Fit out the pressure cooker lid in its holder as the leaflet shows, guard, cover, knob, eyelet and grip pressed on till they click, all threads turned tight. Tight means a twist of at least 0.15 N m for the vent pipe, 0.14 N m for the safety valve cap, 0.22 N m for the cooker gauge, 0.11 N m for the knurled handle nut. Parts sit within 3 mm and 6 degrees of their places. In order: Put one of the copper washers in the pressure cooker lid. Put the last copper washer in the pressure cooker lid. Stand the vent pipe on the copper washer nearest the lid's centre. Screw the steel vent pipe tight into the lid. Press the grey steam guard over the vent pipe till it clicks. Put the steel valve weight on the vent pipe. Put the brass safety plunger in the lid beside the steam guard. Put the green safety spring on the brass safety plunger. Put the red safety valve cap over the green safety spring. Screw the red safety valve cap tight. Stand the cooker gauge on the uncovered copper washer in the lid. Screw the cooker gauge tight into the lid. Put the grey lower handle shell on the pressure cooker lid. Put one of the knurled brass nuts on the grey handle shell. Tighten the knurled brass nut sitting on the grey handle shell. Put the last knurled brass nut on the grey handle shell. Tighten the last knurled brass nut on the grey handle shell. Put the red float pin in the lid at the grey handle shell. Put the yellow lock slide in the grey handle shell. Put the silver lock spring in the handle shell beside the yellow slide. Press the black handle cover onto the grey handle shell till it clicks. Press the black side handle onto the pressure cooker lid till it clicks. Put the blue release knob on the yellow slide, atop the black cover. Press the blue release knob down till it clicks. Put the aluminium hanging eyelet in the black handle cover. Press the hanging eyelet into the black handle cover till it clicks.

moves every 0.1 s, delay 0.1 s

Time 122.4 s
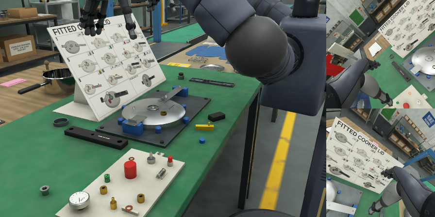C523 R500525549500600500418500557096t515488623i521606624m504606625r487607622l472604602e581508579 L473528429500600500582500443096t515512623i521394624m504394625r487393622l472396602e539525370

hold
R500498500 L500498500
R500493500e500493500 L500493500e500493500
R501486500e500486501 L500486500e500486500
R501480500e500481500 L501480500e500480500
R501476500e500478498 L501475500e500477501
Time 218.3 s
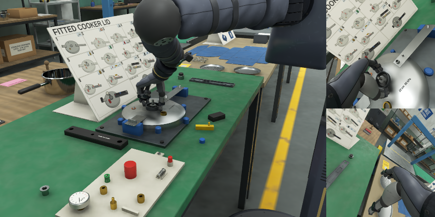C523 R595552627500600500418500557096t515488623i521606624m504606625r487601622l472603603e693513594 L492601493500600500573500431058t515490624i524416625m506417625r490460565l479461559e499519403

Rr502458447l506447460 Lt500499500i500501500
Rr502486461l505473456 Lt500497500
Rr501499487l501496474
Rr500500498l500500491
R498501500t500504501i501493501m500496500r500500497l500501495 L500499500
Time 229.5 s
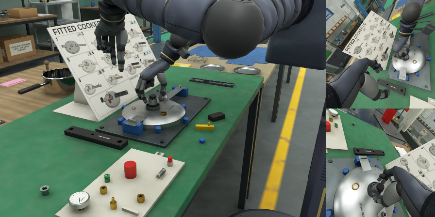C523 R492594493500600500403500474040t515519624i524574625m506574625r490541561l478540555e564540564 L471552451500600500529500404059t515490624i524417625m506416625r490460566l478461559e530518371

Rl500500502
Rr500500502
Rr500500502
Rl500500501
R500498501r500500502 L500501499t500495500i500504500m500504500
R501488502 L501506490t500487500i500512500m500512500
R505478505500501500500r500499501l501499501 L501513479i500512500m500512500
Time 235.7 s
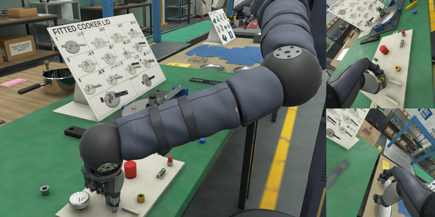C523 R595552627500600500418500557040t515519624i524575625m506574625r490540566l479539560e693511594 L475608377500600500529500404008t515467625i524445626m506444626r490460566l479461559e552536365

Lm500502499l501500497
Lt501493498i499505498m500503498r500500497
Lr500500497l501499498
Ll500500498
L500498500
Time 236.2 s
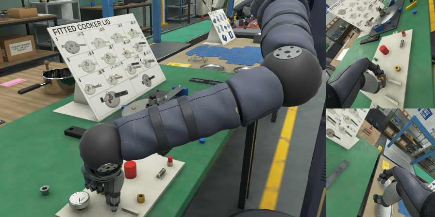C523 R595552627500600500418500557040t515519624i524575625m506574625r490540566l479539560e693511594 L475608377500600500529500404006t514466625i524445626m507443625r490460562l479461556e552536365

L500487501t501492498r500499498l500499498
L501476504
L506472518500501499500
L510474533500503499500r499499498l500499499
L512483544500505500500
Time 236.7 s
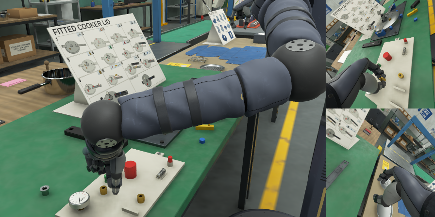C523 R595552627500600500418500557040t515519624i524575625m506574625r490540566l479539560e693511594 L477598383500600500527500404006t514466625i524446626m507443625r490459559l479459553e555533363

L514493550500505500500
L514498552501505500500e503502500
L514499551501505500500t502491497
L514499552501505500500t502490497i499505498m499504498r500499499l500500499
L515499552500505500500
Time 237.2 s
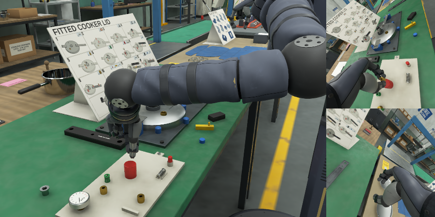C523 R595552627500600500418500557040t515519624i524575625m506574625r490540566l479539560e693511594 L484595411500600500518500402006t514465624i524445626m507443625r490458558l478459552e558532362

L515499552500505500500r500499498e487496502
L515499552501505500500m500504499e482496504
L514498551501505500500e475488505
L515498551500505500500e466477508
L515499551500505500500e459472513
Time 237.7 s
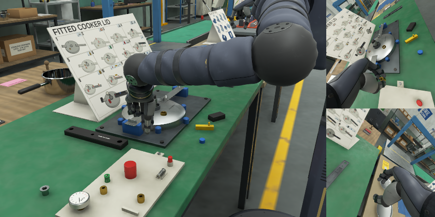C523 R595552627500600500418500557040t515519624i524575625m506574625r490540566l479539560e693511594 L491594440500600499508499400005t514465624i524445625m506444625r490457556l478459551e548527364

L515499552501506500500e456477519
L515499552501505500500
L514499550501505500500
L513499545501505500500
L511500538501504500500
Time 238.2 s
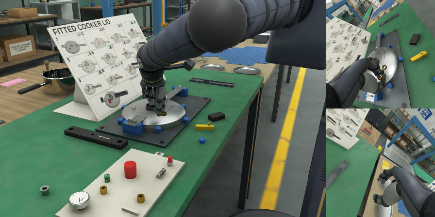C523 R595552627500600500418500557040t515519624i524575625m506574625r490540566l479539560e693511594 L499594468500600499498499400005t514465624i524445625m506444625r490457556l478459551e524516374

L508503527
L505505516500501500500
L502504507
hold
hold
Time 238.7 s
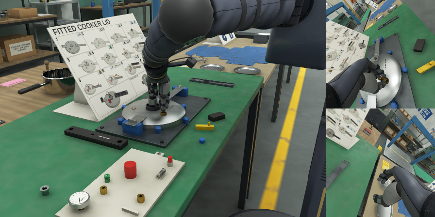C523 R595552627500600500418500557040t515519624i524575625m506574625r490540566l479539560e693511594 L502596479501600499495499400005t514465624i524445625m506444625r490457556l478459551e512515385

hold
hold
L500500500
L500502500
L500504500
L500503500
